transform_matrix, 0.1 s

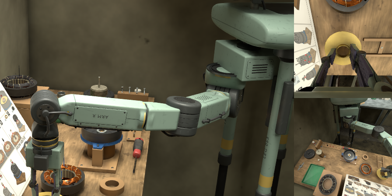R 845 245 68, 1 0 -100, -92 39 0, 38. Base. Camera 994 1333 768, -33 -87 -36, -94 33 6
matrix: -0.389 -0.921 0.007 0.845 -0.921 0.389 0.005 0.245 -0.007 -0.005 -1.000 0.068; gripper: 0.038
base: 0.000 0.000 0.000

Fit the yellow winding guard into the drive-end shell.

matrix: -0.389 -0.921 0.002 0.825 -0.921 0.389 0.000 0.219 -0.001 -0.002 -1.000 0.108; gripper: 0.001
